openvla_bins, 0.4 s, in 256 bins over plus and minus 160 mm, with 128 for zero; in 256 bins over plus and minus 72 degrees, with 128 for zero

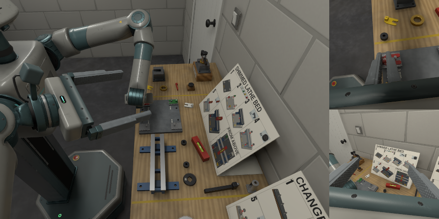R -82 -36 470, 76 -22 62, 54 74 -40, 128. L -125 -50 1062, -4 0 100, 100 -6 4, 11. Base. Camera 769, 0 -70 -72

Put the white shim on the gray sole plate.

149 125 177 125 122 125 131 132 115 120 127 127 128 46 128 128 128
